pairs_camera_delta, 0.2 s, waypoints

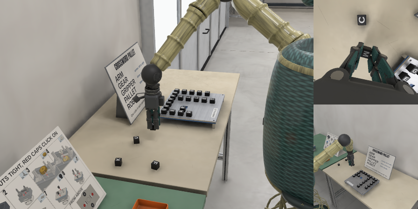R -13 83 1557, 4 90 43, 16 -43 89, 24. Base. Camera 833, -4 -90 -43

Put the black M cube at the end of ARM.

position x=+19 y=-41 z=+14 rotation rx=-0.5 ry=-10.1 rz=-4.9 grip=-24 | base forward=-1 left=+0 turn_left=+0.0
